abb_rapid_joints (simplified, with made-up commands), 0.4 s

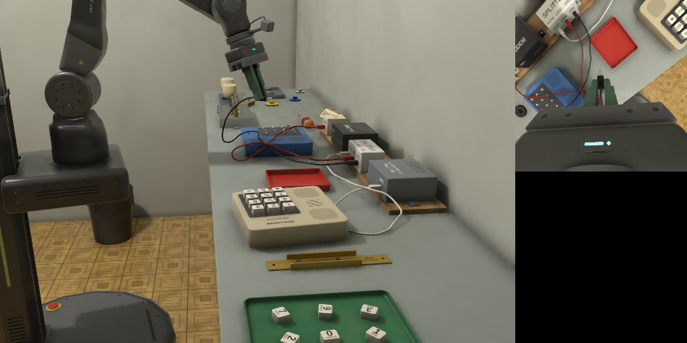R joints 15 21 99 -15 42 44, 492 -218 998, 27 -25 -93, -75 -66 -4, 11. Torso joints 413. Base. Camera 75 -1427 1242, 30 89 -33, 95 -32 0
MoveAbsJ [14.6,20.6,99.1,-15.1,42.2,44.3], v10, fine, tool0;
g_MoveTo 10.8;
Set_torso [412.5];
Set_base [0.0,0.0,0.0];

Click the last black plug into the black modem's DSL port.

MoveAbsJ [9.2,29.4,85.5,-11.9,46.0,34.7], v300, fine, tool0;
g_MoveTo 0.0;
Set_base [0.1,0.0,0.0];
